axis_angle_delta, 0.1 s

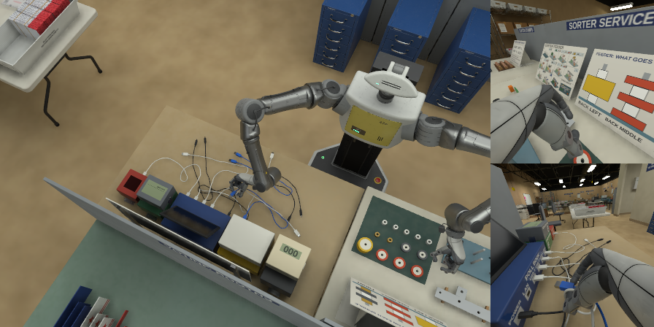R 605 -463 81, 60 -21 -77, -34 -94 0, 0, tips 18 40 122, 19 65 123, 7 48 68, -11 46 60. L 559 459 223, 46 -27 -85, -50 -87 0, 12, tips 16 -31 122, 18 -71 123, 7 -47 80, -11 -43 71. Base. Camera 1136 -30 1838, -36 -24 -90, -46 89 -5

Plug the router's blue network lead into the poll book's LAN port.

right position: 3.9 -2.5 -2.3; rotation: -0.04 -0.04 1.00 12.5; gripper: 0.0; thumb: 0.6 3.7 -2.3; index: 0.9 -3.7 -2.9; middle: 0.0 0.1 0.0; ring: 0.0 0.0 0.0
left position: 0.0 0.0 0.0; gripper: 1.2; thumb: 0.0 0.0 0.0; index: 0.0 0.0 0.0; middle: 0.0 0.0 0.0; ring: -0.1 0.0 0.0
base: 0.0 0.0 0.0
